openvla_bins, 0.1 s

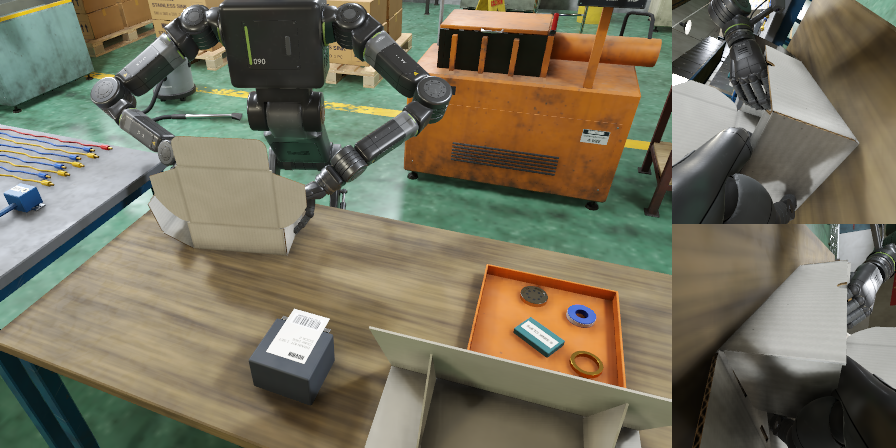R -335 10 1297, -7 99 -14, 99 5 -13, 0, tips 16 41 123, 21 54 125, 4 51 125, -12 49 121, -27 49 109. L -111 13 1273, -22 96 18, 97 22 -2, 7, tips 14 -38 121, 21 -59 123, 4 -61 123, -12 -63 121, -28 -65 109. Base. Camera 778, -4 -81 -59

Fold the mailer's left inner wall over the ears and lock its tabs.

128 128 128 128 128 128 0 128 128 128 128 128 128 128 128 128 128 128 128 128 128 128 129 129 128 128 128 128 0 129 127 127 128 128 127 128 128 128 128 128 128 128 128 128 128 128 128
